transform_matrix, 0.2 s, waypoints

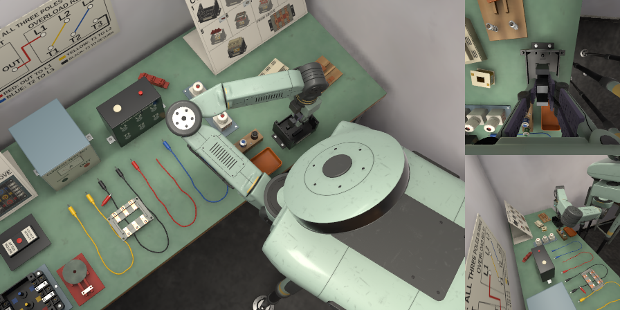R 344 -310 115, 1 0 -100, -95 33 -1, 20. Base. Camera 180 390 1623, 17 -30 -94, -84 -54 2
matrix: -0.327 -0.945 0.006 0.344 -0.945 0.327 0.000 -0.310 -0.002 -0.006 -1.000 0.115; gripper: 0.020
base: 0.000 0.000 0.000

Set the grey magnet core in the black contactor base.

matrix: -0.335 -0.942 0.005 0.345 -0.942 0.335 0.001 -0.310 -0.002 -0.005 -1.000 0.088; gripper: 0.010
